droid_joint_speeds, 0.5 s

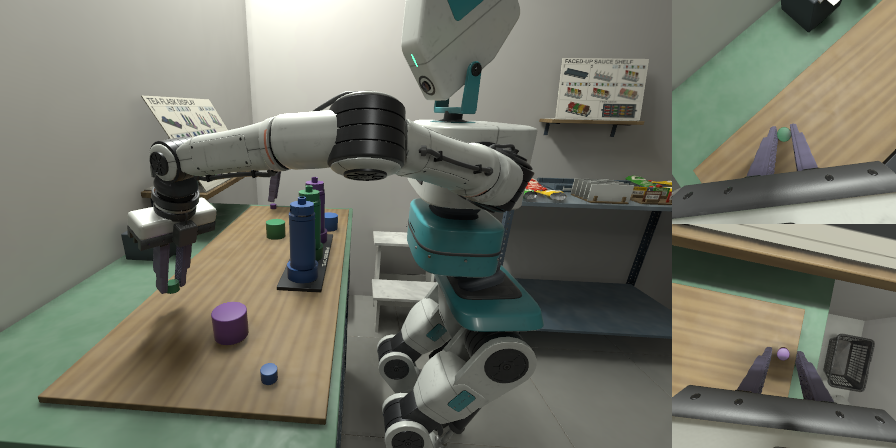R joints 107 47 -116 62 -75 74 9, 609 -415 59, 17 1 -98, 3 -100 0, 45. L joints 112 41 -122 71 -65 60 -13, 637 280 74, 29 -19 -94, -57 -82 -1, 24. Torso joints 298. Base. Camera 296 816 394, 5 -94 -33, -100 -6 2

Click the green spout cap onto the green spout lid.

[0.00, 0.00, 0.00, 0.00, 0.00, 0.00, 0.00, 0.65, 0.56, -0.25, -0.08, 0.67, -0.08, 0.07, 1.32, 0.89, -0.002, 0.000, 0.000, 0.000]
